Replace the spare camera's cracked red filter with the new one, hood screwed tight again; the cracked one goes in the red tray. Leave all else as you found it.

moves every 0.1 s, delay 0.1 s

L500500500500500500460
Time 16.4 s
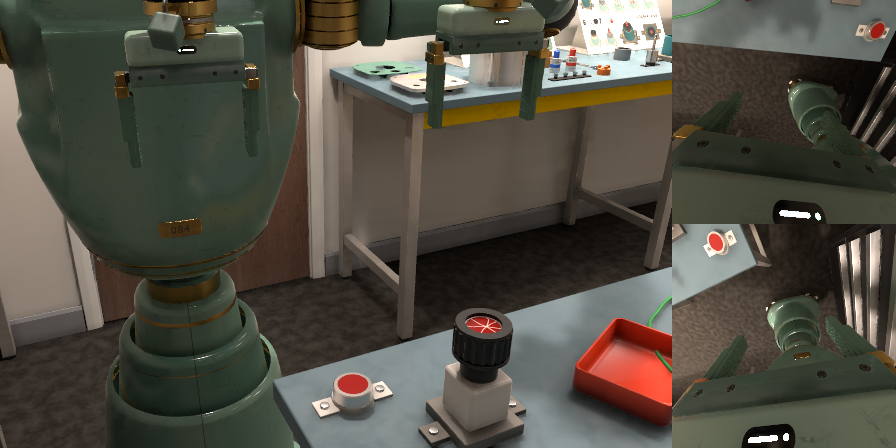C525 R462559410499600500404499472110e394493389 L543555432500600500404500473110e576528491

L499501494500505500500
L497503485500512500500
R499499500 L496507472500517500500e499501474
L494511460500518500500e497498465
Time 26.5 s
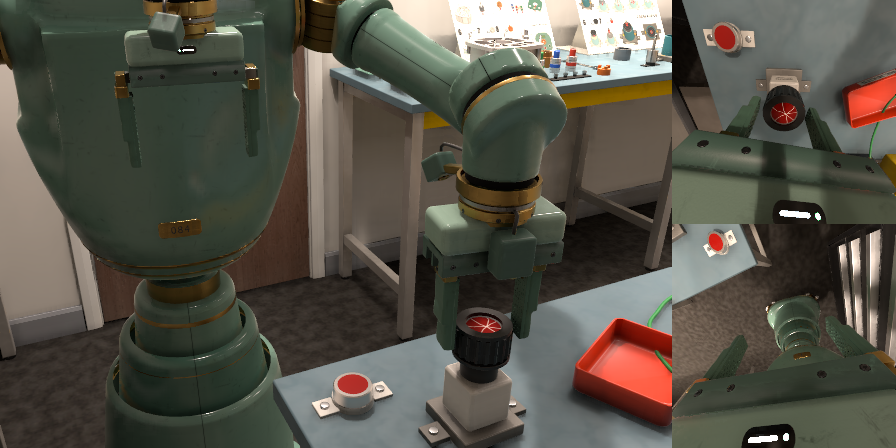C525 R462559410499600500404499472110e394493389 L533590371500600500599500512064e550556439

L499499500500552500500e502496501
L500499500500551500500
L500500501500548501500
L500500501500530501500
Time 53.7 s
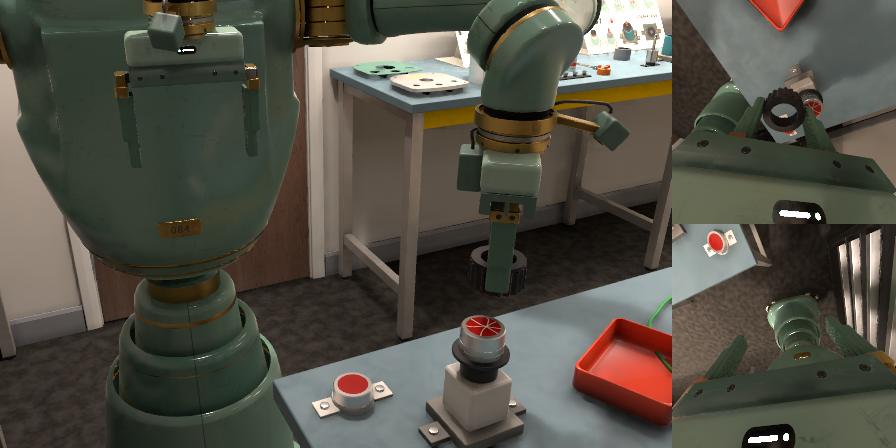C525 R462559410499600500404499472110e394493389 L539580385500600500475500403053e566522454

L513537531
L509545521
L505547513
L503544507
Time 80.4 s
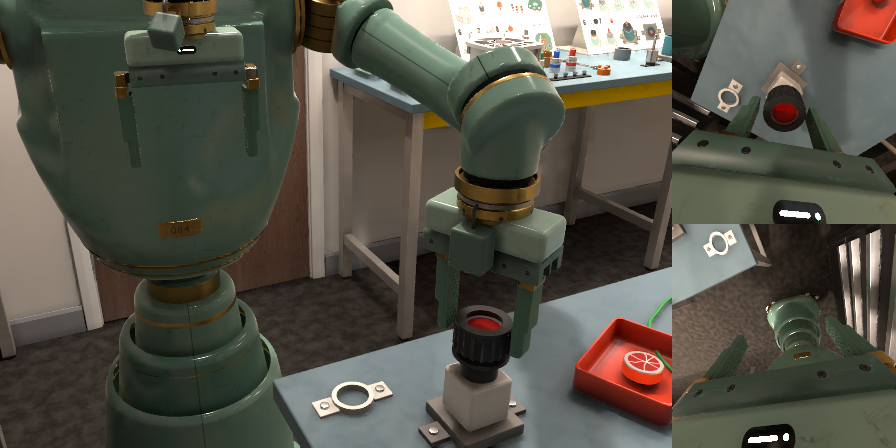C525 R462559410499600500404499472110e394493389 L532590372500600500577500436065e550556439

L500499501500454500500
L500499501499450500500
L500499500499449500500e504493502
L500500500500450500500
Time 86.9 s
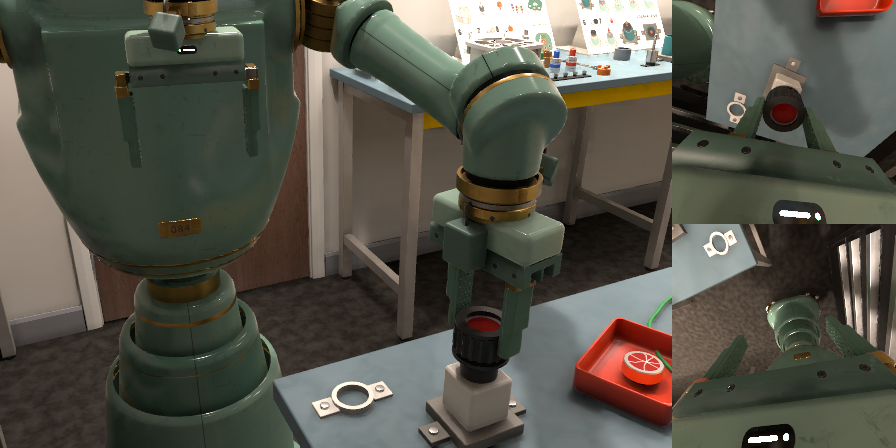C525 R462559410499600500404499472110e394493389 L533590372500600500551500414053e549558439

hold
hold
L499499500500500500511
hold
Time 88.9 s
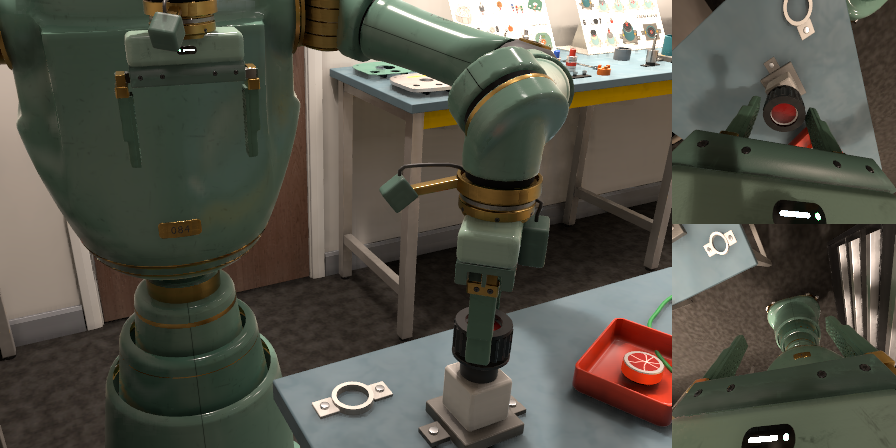C525 R462559410499600500404499472110e394493389 L532590371500600500524500597064e556544440

L500499501499447500500
L500499500500447500500
L499500500500446500500
L499499500500447500500
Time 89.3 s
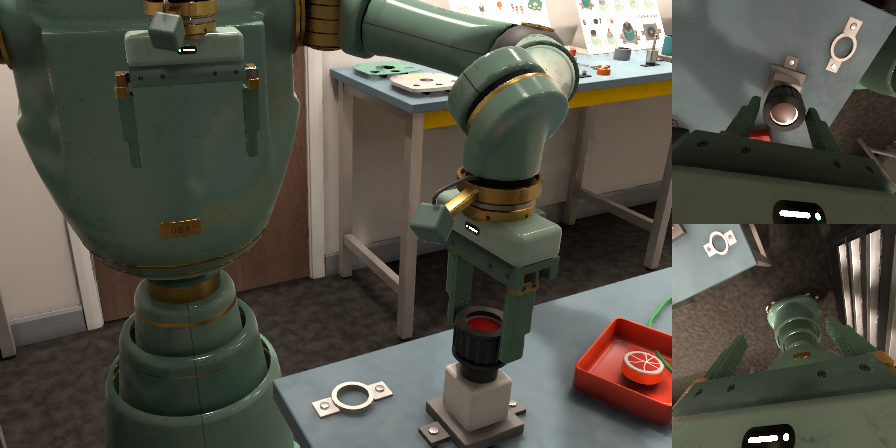C525 R462559410499600500404499472110e394493389 L532590371500600500437500577064e557539440

L500499501500447500500
L500499501500446500500
L500499501499447500500
L500499500499447500500
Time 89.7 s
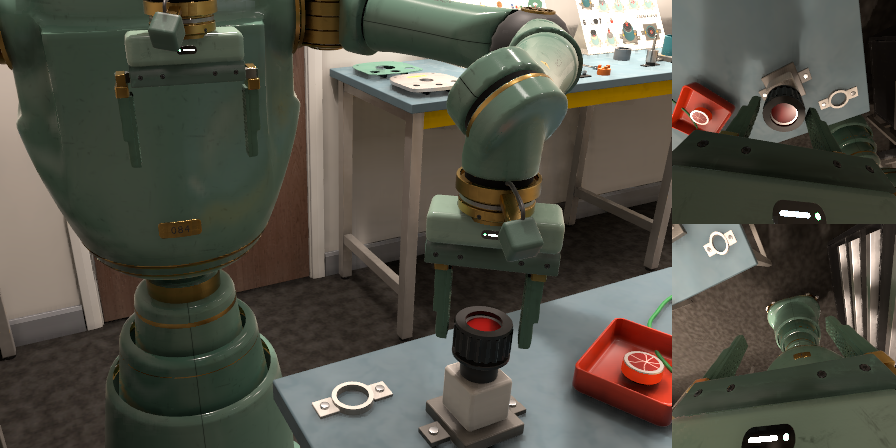C525 R462559410499600500404499472110e394493389 L532590372500600500401500516064e557535440

L500499500500447501500
L499499500500447501500
L499500501500447500500
L499499501500447500500
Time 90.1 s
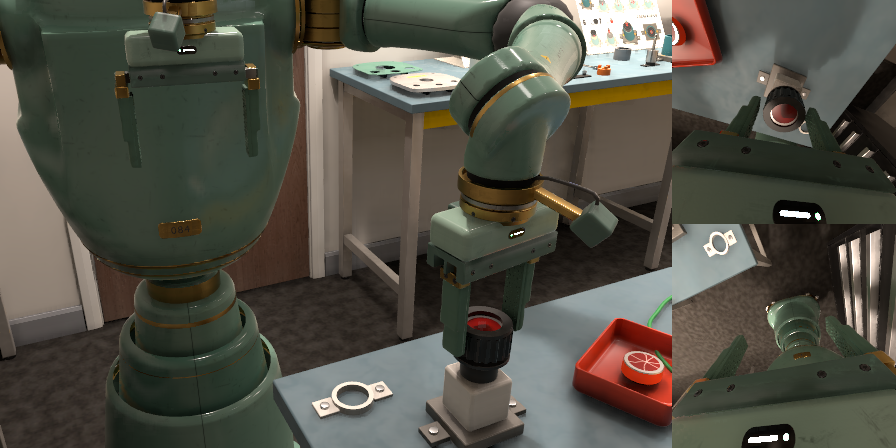C525 R462559410499600500404499472110e394493389 L532590371500600500421500439064e558531440

L500499500500447500500
L500499500500446500500
L500499501500459500500
L500499501500481500500
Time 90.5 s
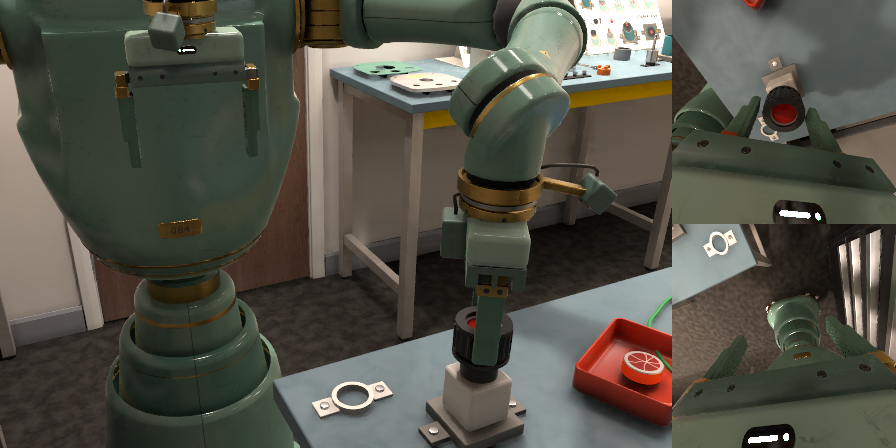C525 R462559410499600500404499472110e394493389 L532590371500600500489500401064e557527440

hold
hold
L500499500499501500460
L500499500499500500460
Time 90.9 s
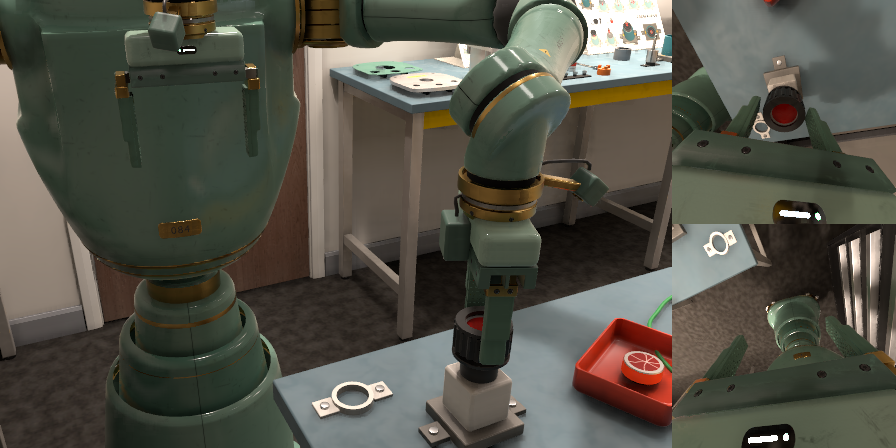C525 R462559410499600500404499472110e394493389 L532590372500600500498500400064e557526440

L499500501500500500460
L499500501500500500490
L499500501500513500490
L499500501500535500490
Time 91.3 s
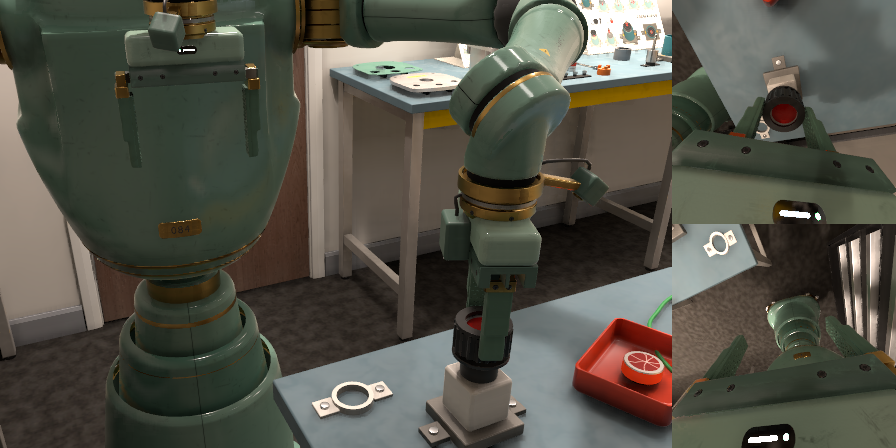C525 R462559410499600500404499472110e394493389 L532590372500600500495500400053e558526440

L499500501500549500500
L499500501500553500500
L499500501500554500500
L499500501500554500500
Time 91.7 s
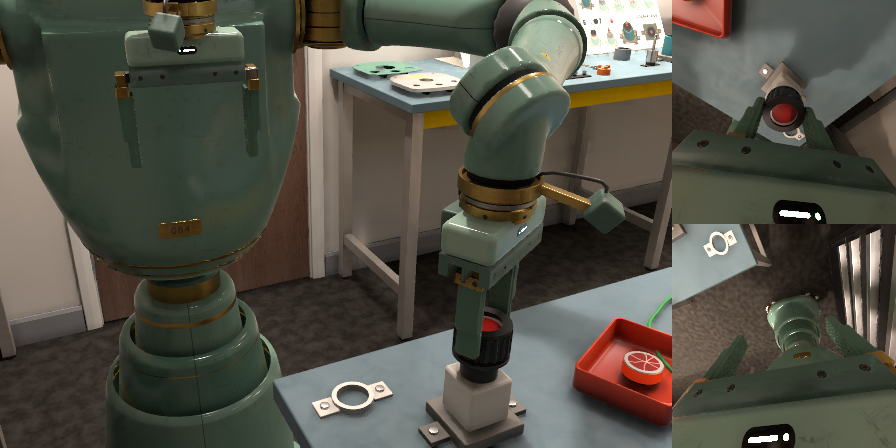C525 R462560410499600500404499472110e394493389 L532590371500600500430500429053e558530440

L500500501500554500500
L500500501500555500500
L500500501500555500500
L500500501500554500500
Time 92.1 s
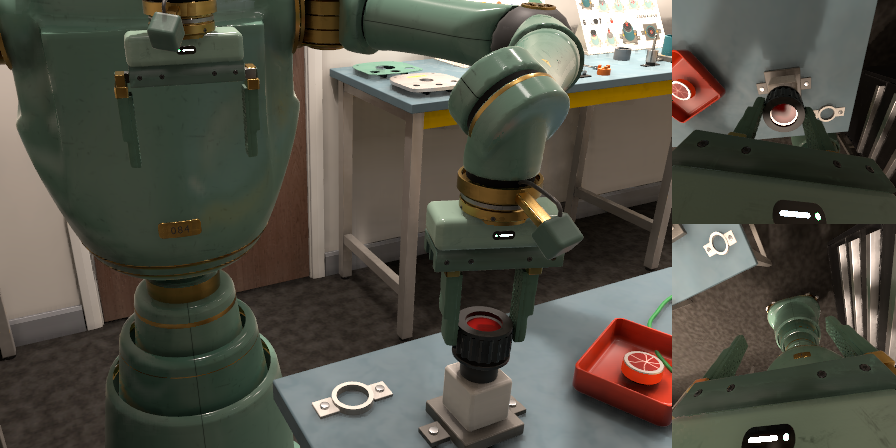C525 R462559410499600500404499472110e394493389 L532590371500600500400500504053e558534440

L500500501500553500500
L500500501500554500500
L500500501500554500500
L500500501500553500500
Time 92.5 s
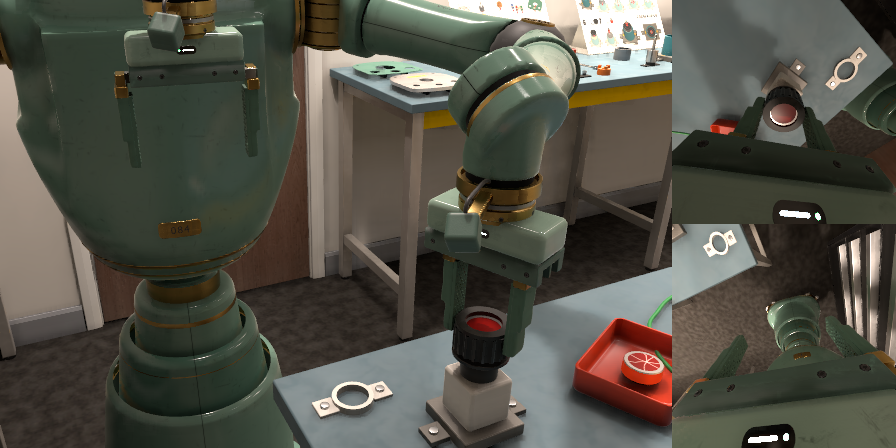C525 R462559410499600500404499472110e394493389 L532590371500600500436500577053e557539440

L500500501500553500500
L500500501500554500500
L500500501500554500500
L500500501500554500500
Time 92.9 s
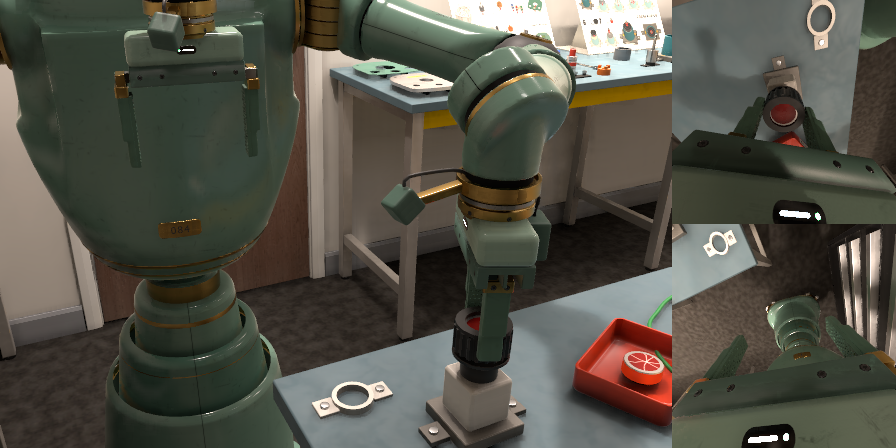C525 R462559410499600500404499472110e394493389 L532590372500600500512500599053e556543440

L500500501500554500500e495513499
L500500501500554500500
L500500500500554500500
L500500500501553500500
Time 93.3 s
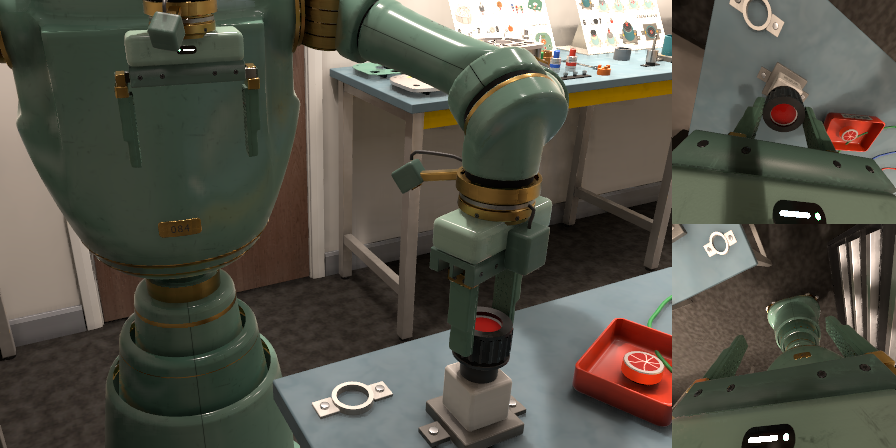C525 R462559410499600500404499472110e394493389 L532590372500600500582501558053e555548440

L500500500500553500500
L500500500500554500500
L500500500500554500500
L499500500500554500500e493513498
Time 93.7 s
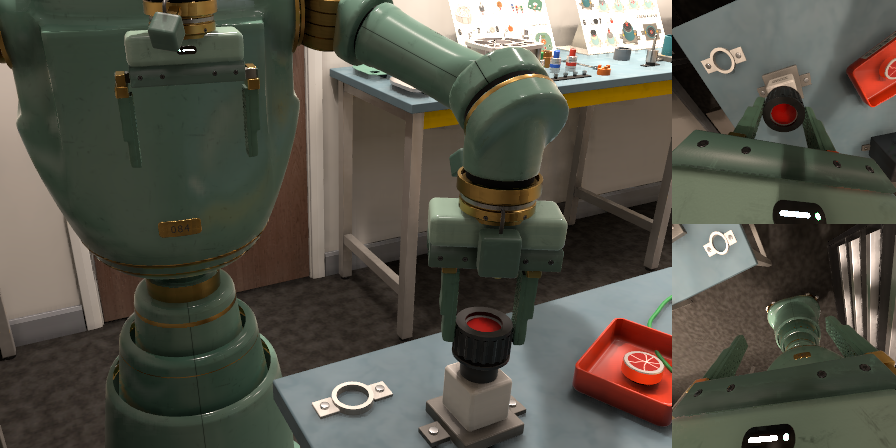C525 R462559410499600500404499472110e394493389 L532590372500600500598500479053e553552440

L499500500500554500500
L499500500500554500500
L499500500500541500500
L499500500500519500500
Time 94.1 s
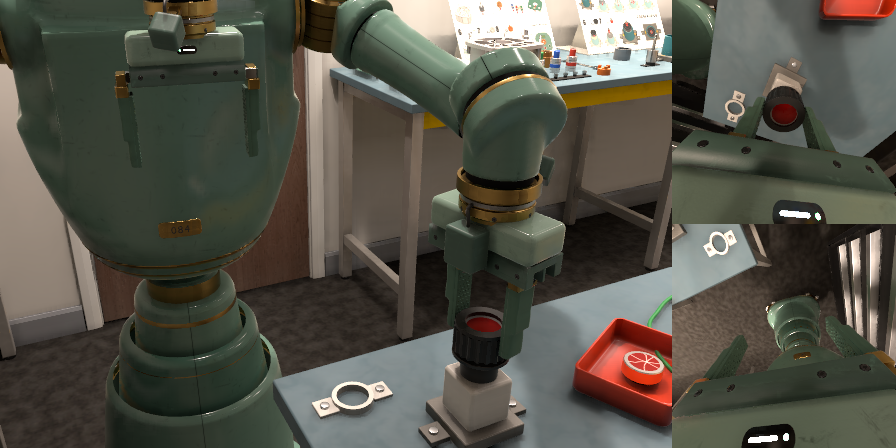C525 R462559410499600500404499472110e394493389 L533590372500600500553500415053e550557439

hold
hold
L499500500500500500511
hold
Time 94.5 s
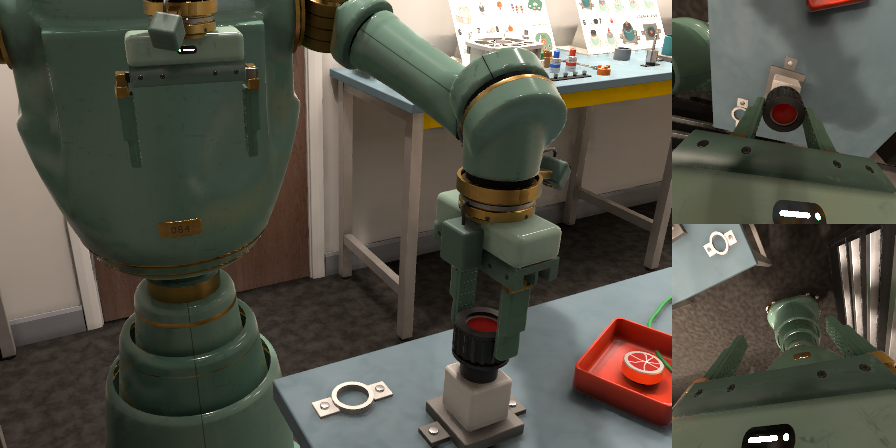C525 R462559410499600500404499472110e394493389 L533590372500600500545500411054e549558439

hold
hold
L500499501500496500500
L500499501500477500500
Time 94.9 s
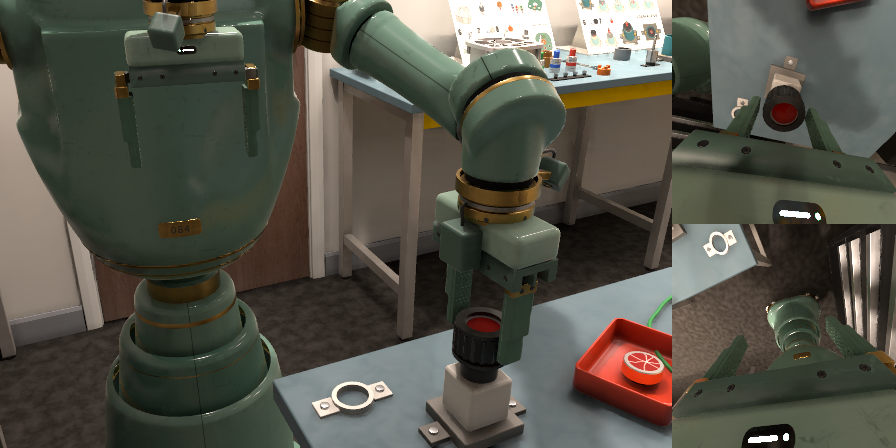C525 R462559410499600500404499472110e394493389 L532590371500600500545500411064e549558439

L500499501500457500500e505493501
L500499500500448500500
L500500500500446500500
L500499501499446499500
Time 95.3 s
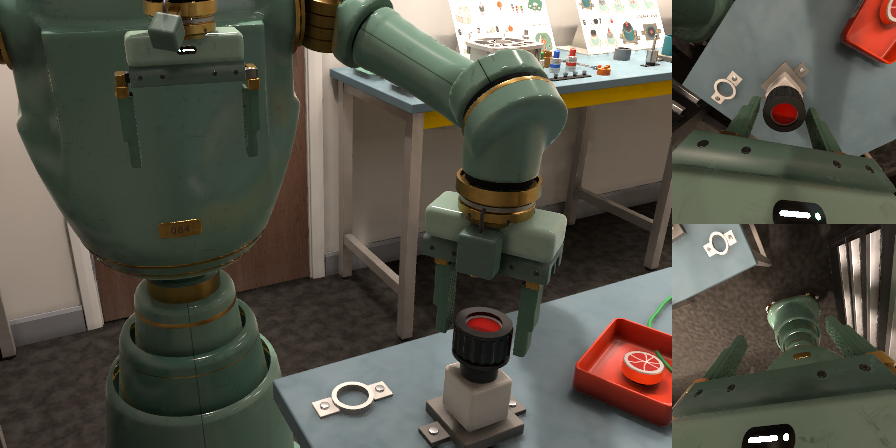C525 R462559410499600500404499472110e394493389 L532590371500600500594500466064e552554439

L500499501499446499500
L500499501500446500500
L500499500500447501500
L500499500499447500500
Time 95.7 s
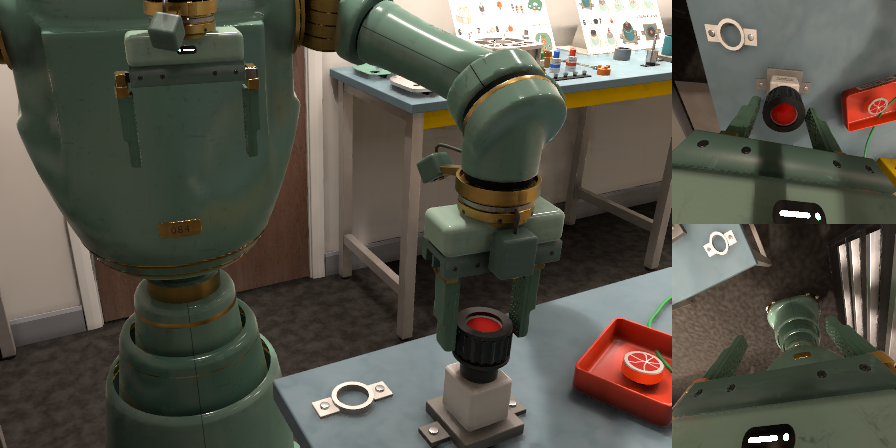C525 R462559410499600500404499472110e394493389 L532590372500600500593500537064e554550440

L499499501500447500500
L499499501500446500500
L500500500500446500500e502493501
L500499500500446500500
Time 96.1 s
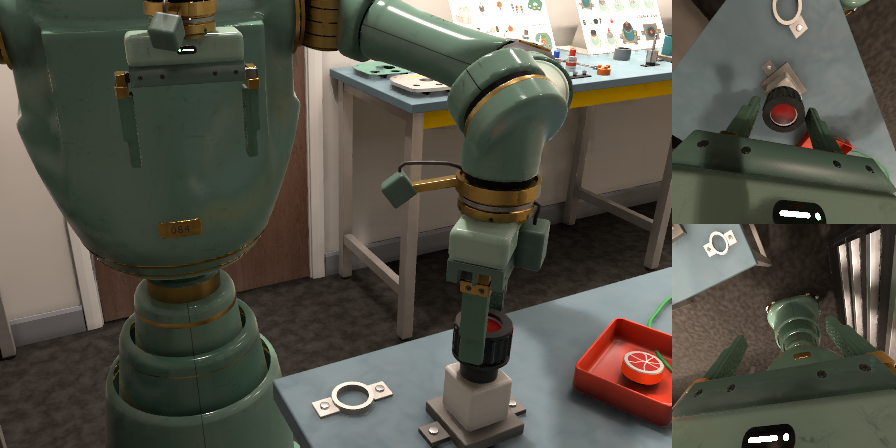C525 R462559410499600500404499472110e394493389 L532590372500600500535500594064e556545440

L500499501500447500500
L500499501500447499500
L500499501500446500500
L500499500500446500500
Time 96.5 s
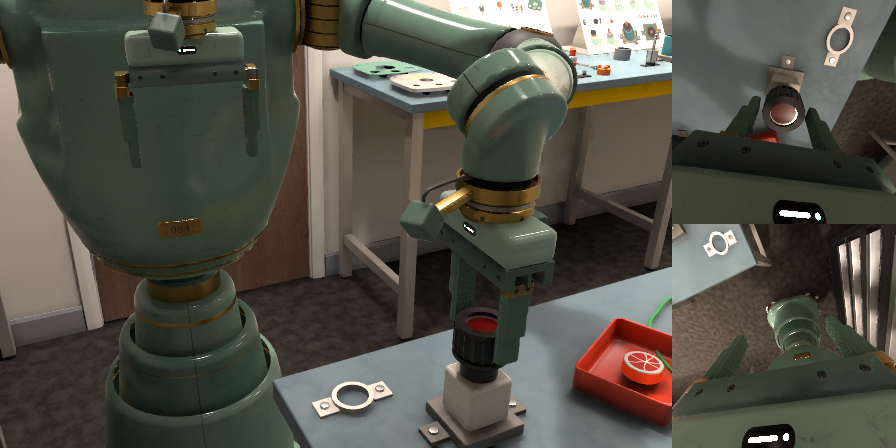C525 R462560410499600500404499472110e394493389 L532590372500600500455500589064e557541440

L500499500500447500500
L499500500500446500500
L500500501500446500500
L500499501499446500500
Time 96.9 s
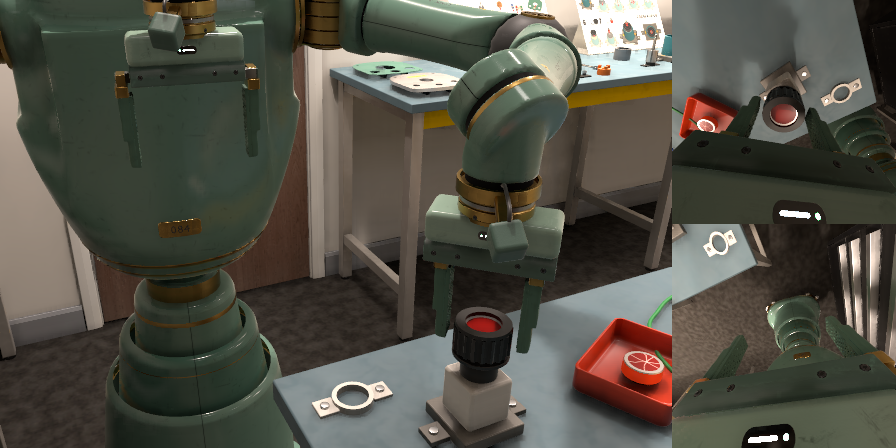C525 R462560410499600500404499472110e394493389 L532590371500600500404500527064e557537440

L500499501499447500500
L499499500500447500500
L499499500500446500500
L500499500500446500500
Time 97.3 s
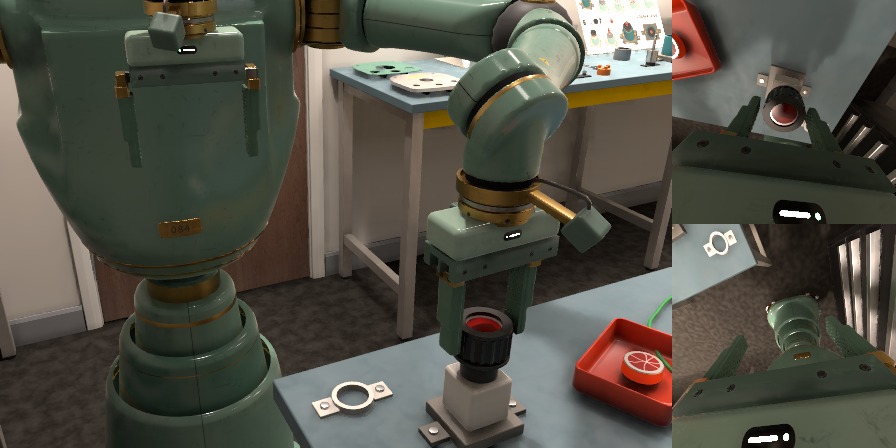C525 R462559410499600500404499472110e394493389 L532590372500600500415500448064e558532440

L500499501500447500500
L499499501500447500500
L500499500499450500500
L500499500499469500500
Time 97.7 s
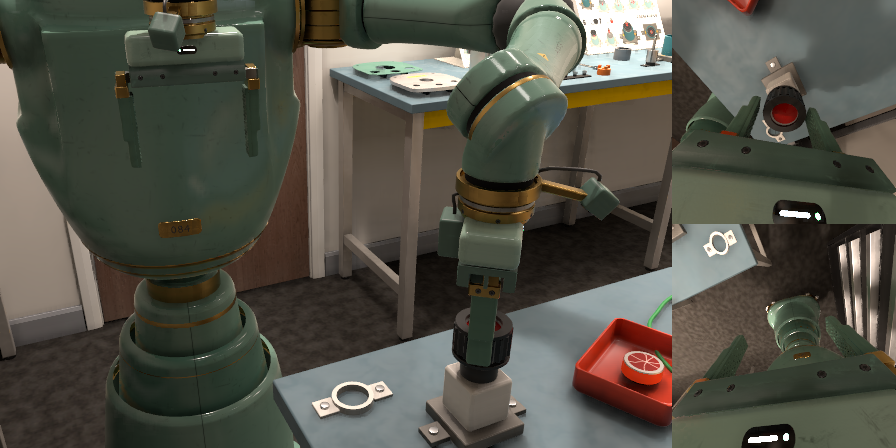C525 R462559410499600500404499472110e394493389 L532590372500600500480500402064e557528440

hold
L500499501500499500500
L500499500500500500460
L500500500500500500460
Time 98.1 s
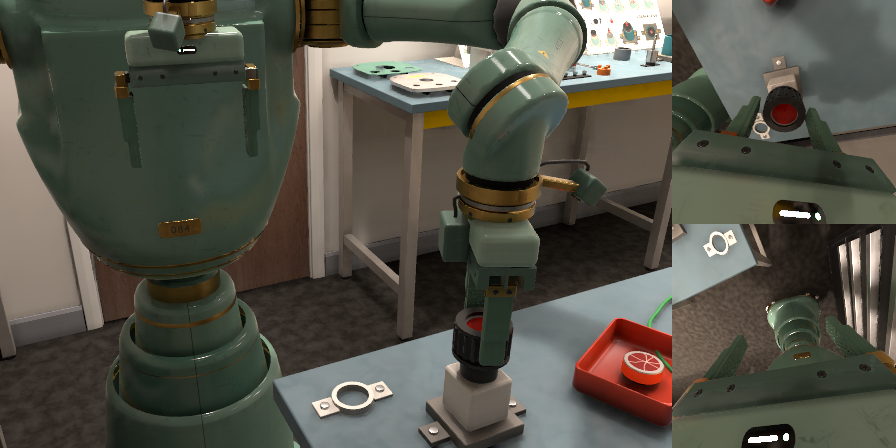C525 R462559410499600500404499472110e394493389 L532590372500600500498500400061e558527440

L499500501500500500460
L499500501500500500490
L499500501500504500490
L499500501500523500490
L499500501500544500500
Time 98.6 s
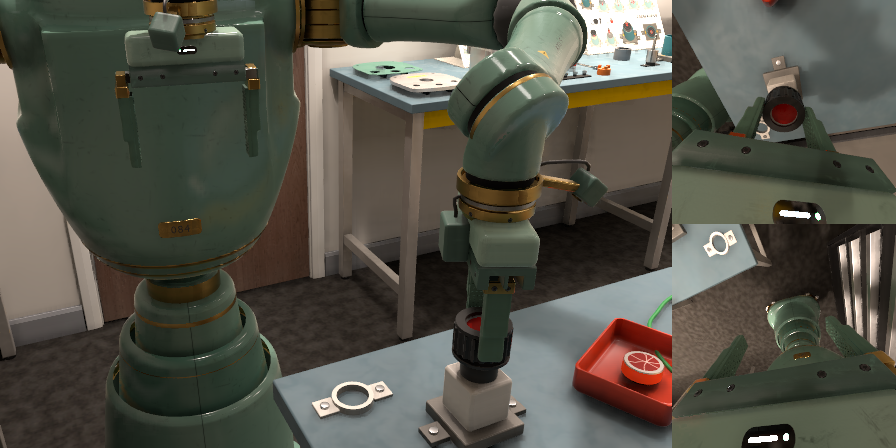C525 R462560410499600500404499472110e394493389 L532590372500600500496500400053e558527440

L499500501500553500500
L499500501500554500500
L499500501501554500500
L499500501501555500500
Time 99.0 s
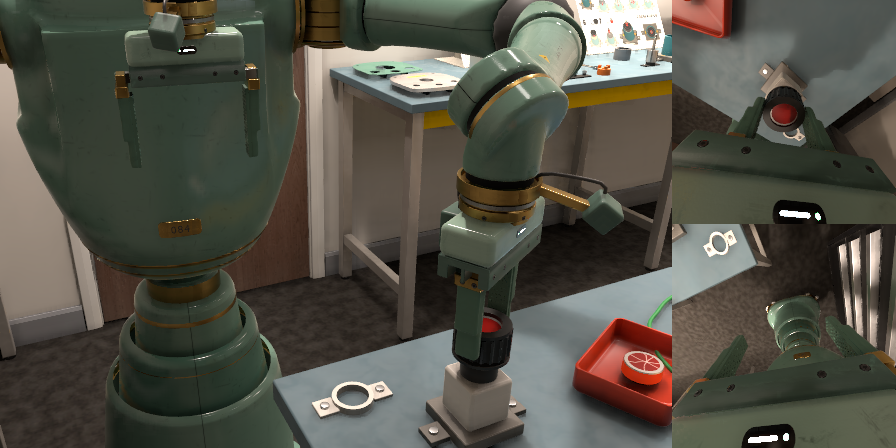C525 R462560410499600500404499472110e394493389 L532590371500600499430500429053e558531440

L499500501500554500500
L500500501501554500500
L500500501501554500500
L500500501500554500500
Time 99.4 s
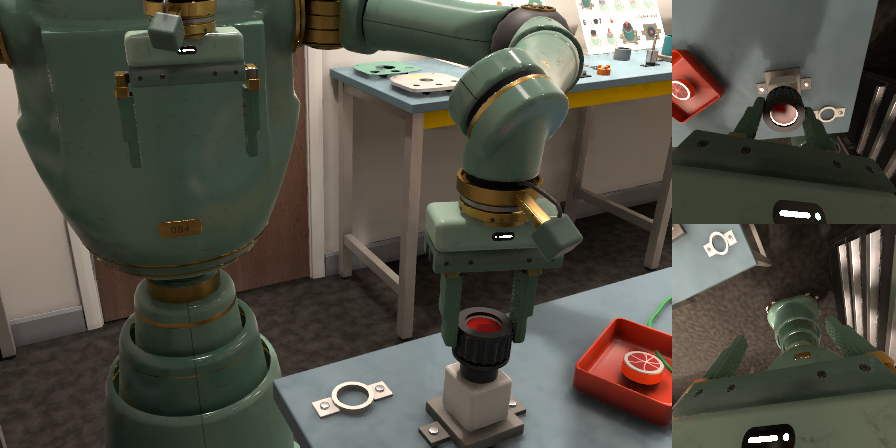C525 R462559410499600500404499472110e394493389 L532590371500600500400500504053e558535440

L500500501500554500500
L500500501500554500500
L500500501500553500500
L500500501500553500500
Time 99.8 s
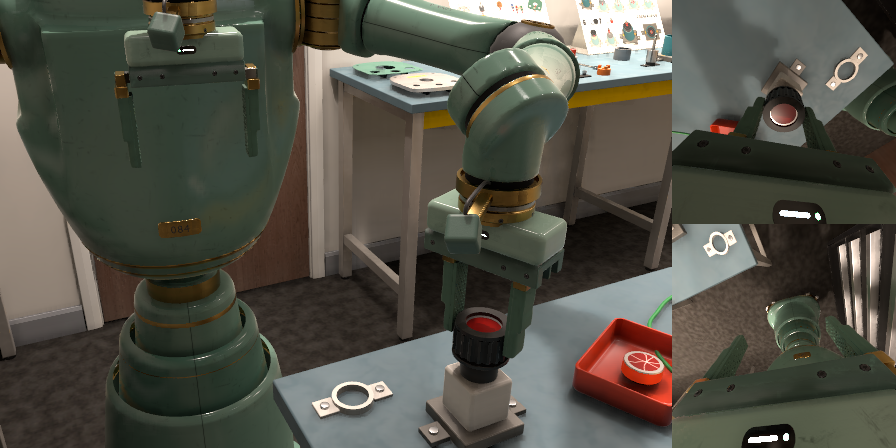C525 R462559410499600500404499472110e394493389 L532590371500600500444500583053e557541440

L500500501500554500500
L500500501501554500500
L500500501501553500500
L500500501500554500500
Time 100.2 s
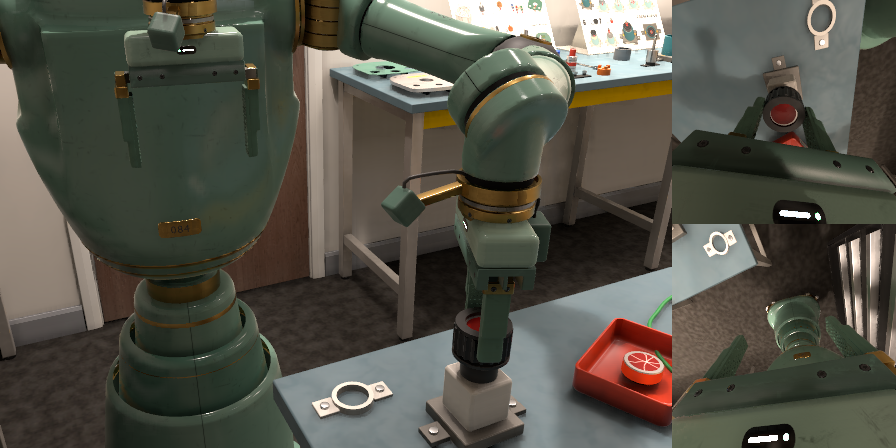C525 R462559410499600500404499472110e394493389 L532590371500600500512500599053e556544440

L500500501501554500500
L500500501501554500500
L500500501500553500500
L500500501500554500500
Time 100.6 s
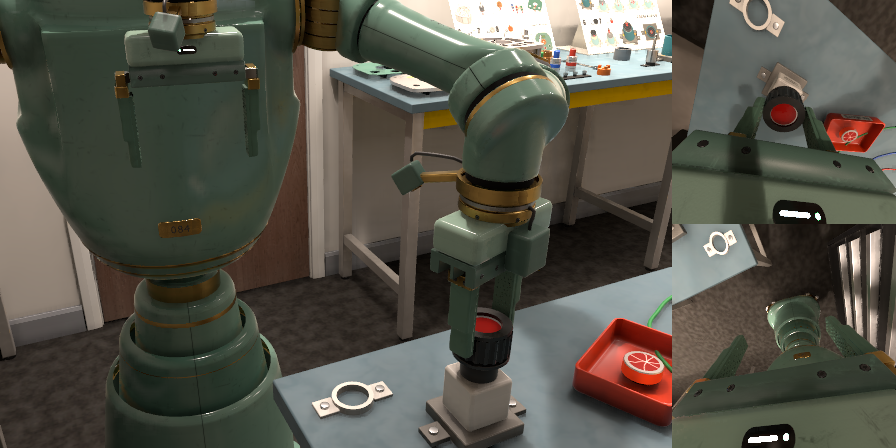C525 R462559410499600500404499472110e394493389 L532590372500600500587501549053e554549440

L500500500500554500500e493513498
L499500500500554500500
L499500500500553500500
L499500500500553500500
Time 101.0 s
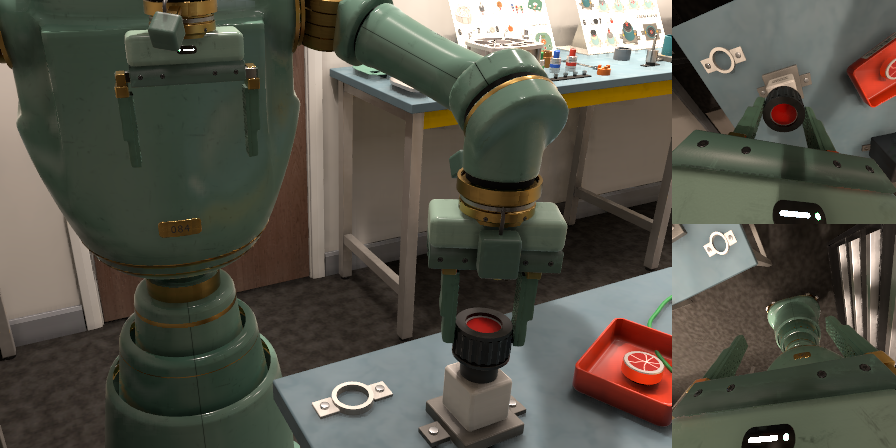C525 R462559410499600500404499472110e394493389 L532590372500600500598500479053e552553440

L499500501500554500500
L499500501500550500500e492512497
L499500501500531500500
hold
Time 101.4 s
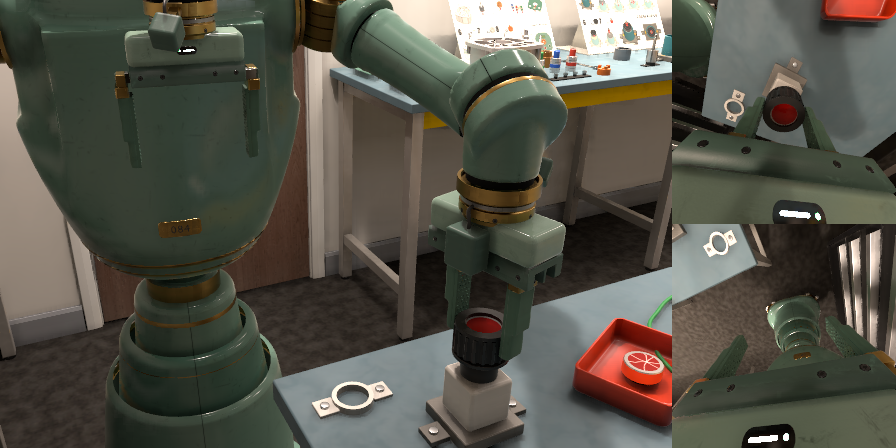C525 R462560410499600500404499472110e394493389 L533590372500600500553500415053e550558439

hold
L499500500500500500500
hold
hold
L499500501500500500511
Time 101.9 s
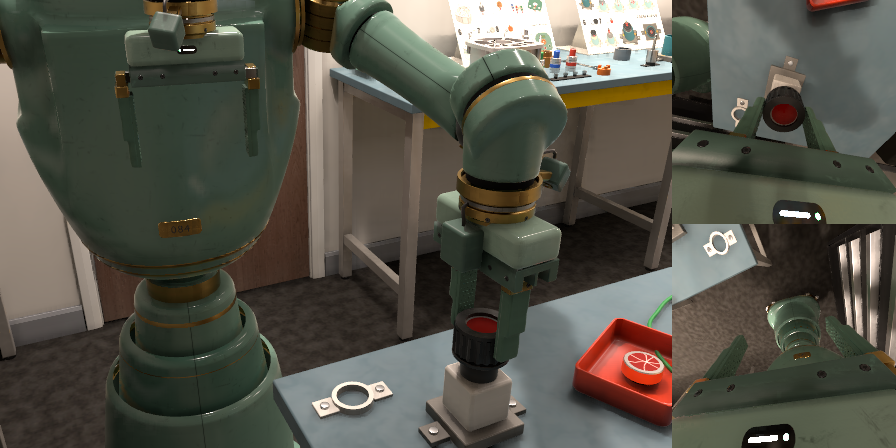C525 R462559410499600500404499472110e394493389 L533590372500600500545500411053e549559439

hold
L499499500500496500500
L500499500500479500500
L500499501500460500500
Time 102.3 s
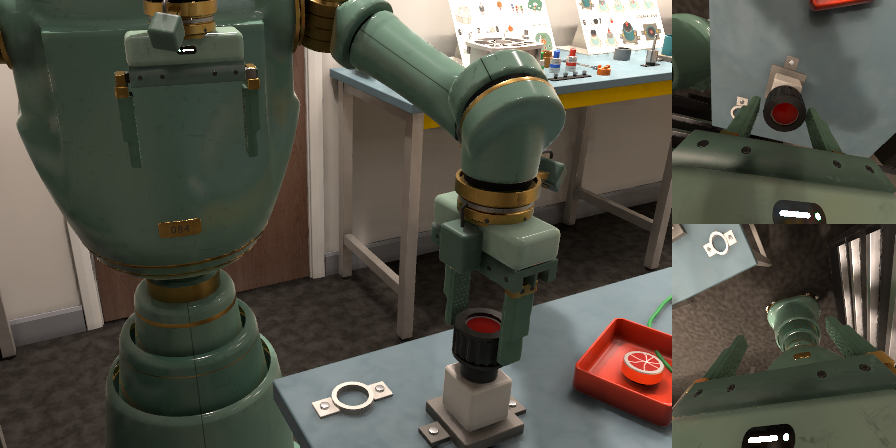C525 R462559410499600500404499472110e394493389 L532591372500600500557500418064e549558439

L500499501500452500500
L500499500500451499500
L500499500500451499500
L500499501499451500500
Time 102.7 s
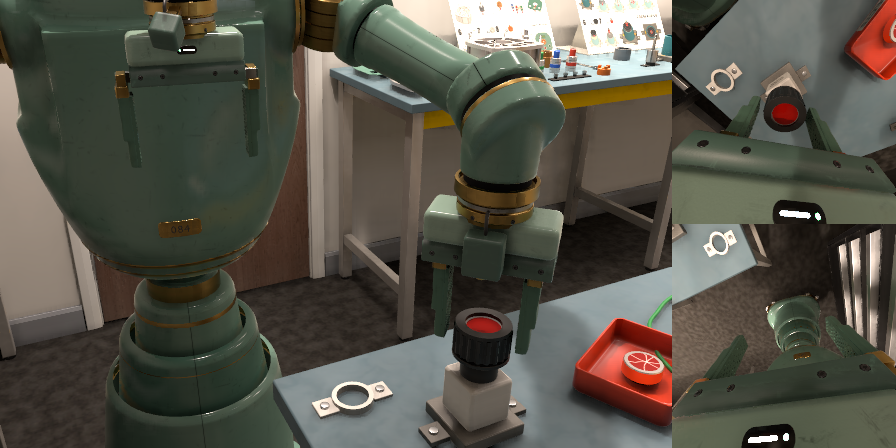C525 R462559410499600500404499472110e394493389 L532591371501600500598500479064e552552439

L500499501499451500500e504494502
L500499500500451500500
L500499500500451500500
L500500501500451500500
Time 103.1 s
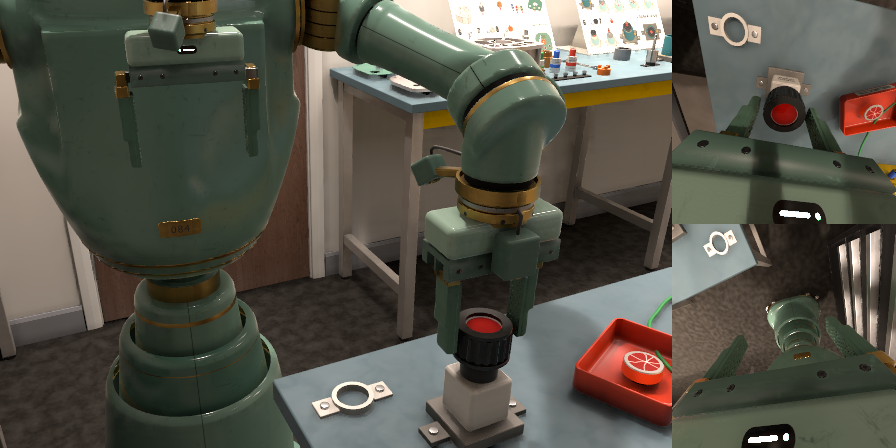C525 R462559410499600500404499472110e394493389 L532591371500600500590500543064e554550440

L500499501499451500500
L500499501499452500500
L500499500500452500500
L499500500500451500500
